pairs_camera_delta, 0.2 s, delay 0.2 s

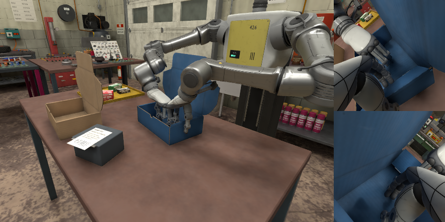R -10 43 859, 0 93 37, 76 24 -60, 31, tips 15 27 132, 25 72 134, 7 77 134, -11 44 70. L 56 65 735, 7 96 27, 57 18 -80, 42, tips 14 -22 133, 26 -80 135, 7 -80 135, -11 -44 67. Base. Camera 383, 1 -93 -38

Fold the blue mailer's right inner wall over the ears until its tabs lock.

R: position x=+1 y=+13 z=+7 rotation rx=+0.0 ry=+0.1 rz=-0.5 grip=+7 thumb thumb_x=-1 thumb_y=-3 thumb_z=+1 index index_x=+0 index_y=+5 index_z=+1 middle middle_x=+0 middle_y=+1 middle_z=+1 ring ring_x=+0 ring_y=+0 ring_z=+0 | L: position x=+1 y=+6 z=-2 rotation rx=+0.1 ry=+0.0 rz=+0.0 grip=-21 thumb thumb_x=-1 thumb_y=-16 thumb_z=-3 index index_x=-1 index_y=+7 index_z=-1 middle middle_x=-1 middle_y=+9 middle_z=-2 ring ring_x=+0 ring_y=-1 ring_z=-1
